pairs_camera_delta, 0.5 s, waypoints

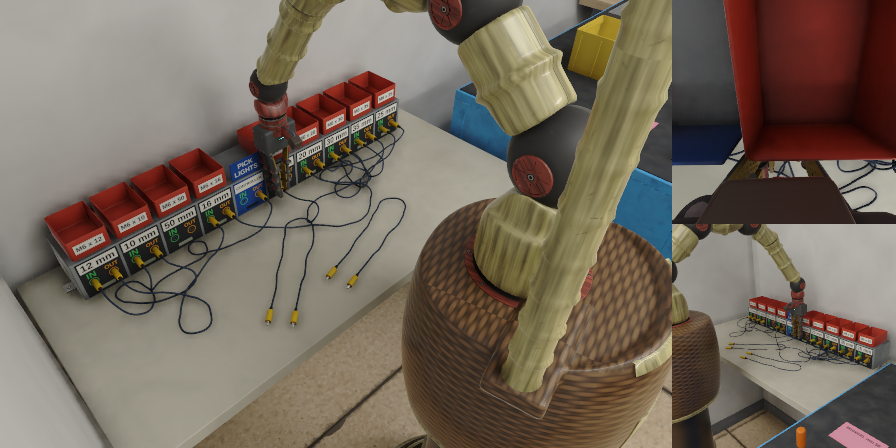R -139 -98 1339, 2 74 67, 72 -48 50, 20. Base. Camera 883, -2 -74 -68

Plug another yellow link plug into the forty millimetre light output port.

position x=+1 y=+0 z=-1 rotation rx=+0.1 ry=+0.0 rz=+0.1 grip=+6 | base forward=+0 left=+0 turn_left=+0.0
